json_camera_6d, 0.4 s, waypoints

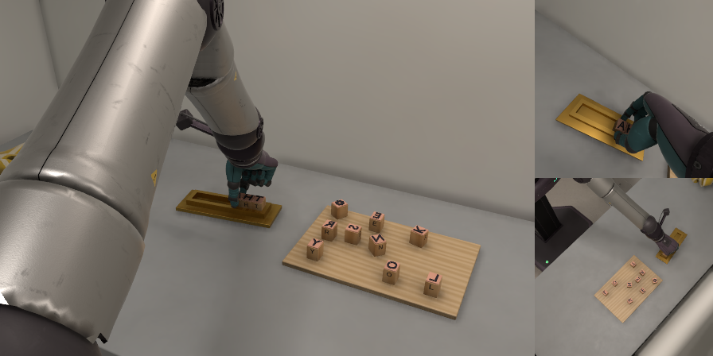R -53 33 1046, -16 83 54, 35 -46 81, 11, tips 15 29 124, 15 66 126, 7 45 63, -10 43 56, -22 42 50. Base. Camera 589, -2 -87 -50
{"arm": {"position": [-0.053, 0.033, 1.046], "rotation": [-0.921, -0.322, 0.219, 0.354, -0.462, 0.813], "gripper": 0.011, "thumb": [0.015, 0.029, 0.124], "index": [0.015, 0.066, 0.126], "middle": [0.007, 0.045, 0.063], "ring": [-0.010, 0.043, 0.056], "little": [-0.022, 0.042, 0.050]}, "base": [0.000, 0.000, 0.000]}

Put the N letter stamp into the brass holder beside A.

{"arm": {"position": [-0.052, 0.034, 1.047], "rotation": [-0.921, -0.322, 0.219, 0.354, -0.462, 0.813], "gripper": 0.017, "thumb": [0.015, 0.024, 0.124], "index": [0.015, 0.070, 0.126], "middle": [0.007, 0.044, 0.068], "ring": [-0.010, 0.042, 0.058], "little": [-0.022, 0.041, 0.051]}, "base": [0.000, 0.000, 0.000]}
